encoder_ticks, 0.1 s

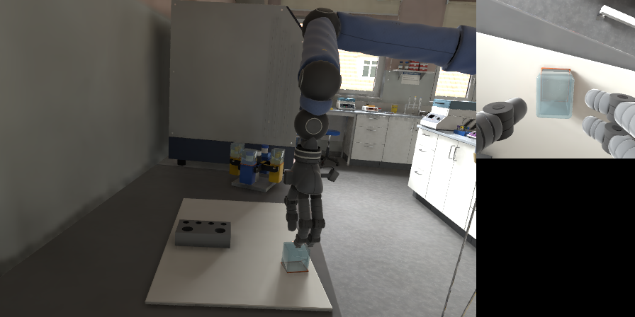R joints 98 14 -115 99 -67 4 75, 727 37 110, 0 -1 -100, -16 99 -1, 58, tips 0 -41 177, 15 39 178, -15 40 178. Torso joints 821. Base. Camera 934 781 463, -6 -97 -24, -100 5 7
3163,2210,743,3170,1287,2093,2897,58,0,-41,177,15,39,178,-15,40,178,821,0,0,2048

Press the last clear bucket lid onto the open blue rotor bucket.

3163,2210,743,3172,1289,2089,2898,58,0,-40,177,15,40,178,-15,40,178,821,0,0,2048
